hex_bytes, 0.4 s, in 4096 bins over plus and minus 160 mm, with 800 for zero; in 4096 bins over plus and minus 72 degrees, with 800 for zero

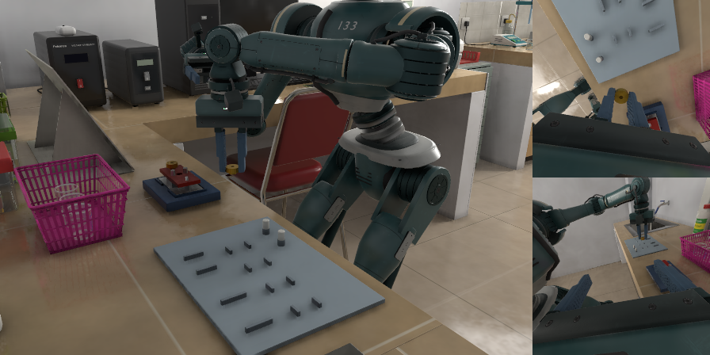R -115 206 1225, 41 20 -89, -90 -3 -43, 110. L -63 295 834, 0 100 -1, -100 0 8, 22. Base. Camera 421, 0 36 93, 100 1 0

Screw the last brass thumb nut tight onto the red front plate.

800800800800800800000477B497FE8027FA63AD94800800800
